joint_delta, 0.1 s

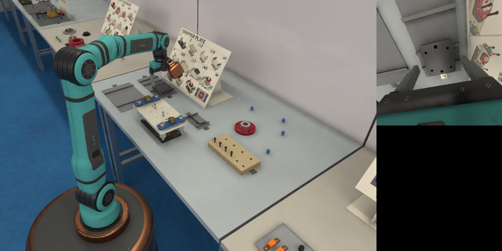R joints -41 1 104 0 75 118, 513 395 912, 0 0 -100, 97 22 0, 96. Base. Camera 110 -1021 1700, 29 75 -59, 93 -37 -1

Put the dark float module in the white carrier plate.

R502502516500482498500 B500500500
